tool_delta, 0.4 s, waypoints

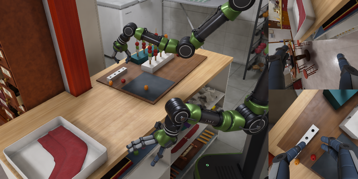R -124 744 1443, 1 98 20, 99 -3 11, 40, tips 0 -29 146, 12 28 146, -12 28 147. L -13 759 658, -78 60 -20, 58 80 15, 126, tips 0 75 145, 12 -74 147, -12 -74 147. Base. Camera 861, -3 56 83, 100 6 0

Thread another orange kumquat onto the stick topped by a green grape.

R382411516502500495501t500500500i500500500m500500500 L500500501 B500500500
